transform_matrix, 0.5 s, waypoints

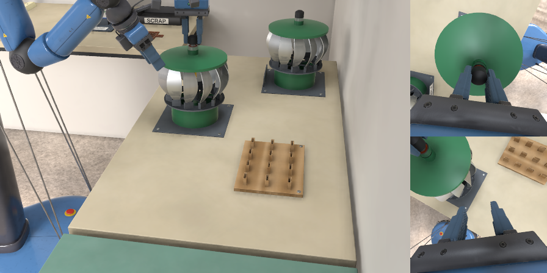R 512 -297 259, 46 21 -86, 42 -91 0, 46. L 616 -136 263, 0 0 -100, -99 13 0, 29. Base. Camera 604 -1564 750, 3 87 -50, 100 -4 -1
right matrix: 0.785 0.420 0.456 0.512 0.364 -0.908 0.210 -0.297 0.502 0.001 -0.865 0.259; gripper: 0.046
left matrix: -0.131 -0.991 -0.004 0.616 -0.991 0.131 -0.001 -0.136 0.002 0.004 -1.000 0.263; gripper: 0.029
base: 0.000 0.000 0.000

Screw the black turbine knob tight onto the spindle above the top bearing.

left matrix: -0.326 -0.945 -0.001 0.616 -0.945 0.326 -0.001 -0.136 0.002 0.000 -1.000 0.259; gripper: 0.000
